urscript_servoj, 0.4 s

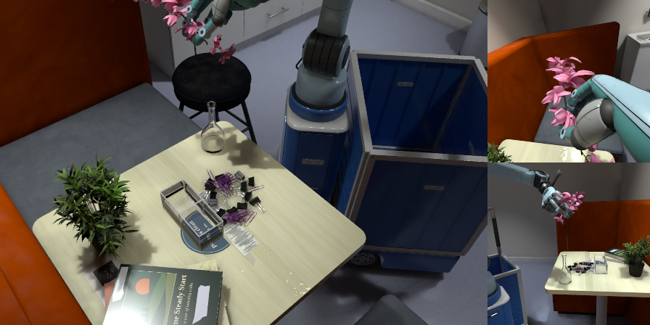R joints -69 -14 7 112 -56 72 154, 596 365 1097, 53 43 -73, 61 -79 -2, 16, tips 18 38 147, 27 68 147, 7 76 149, -12 51 67, -26 50 60. Camera 426 1239 1625, 4 -68 -73, -100 -8 2
servoj([-1.2000, -0.2521, 0.1305, 1.9526, -0.9802, 1.2496, 2.6847])
rq_move(220)
set_thumb([0.018, 0.038, 0.147])
set_index([0.027, 0.068, 0.147])
set_middle([0.007, 0.076, 0.149])
set_ring([-0.012, 0.051, 0.067])
set_little([-0.026, 0.050, 0.060])

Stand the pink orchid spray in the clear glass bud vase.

servoj([-1.2021, -0.2758, 0.1415, 1.9868, -0.9788, 1.2442, 2.6976])
rq_move(253)
set_thumb([0.016, 0.058, 0.141])
set_index([0.027, 0.062, 0.145])
set_middle([0.006, 0.062, 0.143])
set_little([-0.026, 0.049, 0.061])
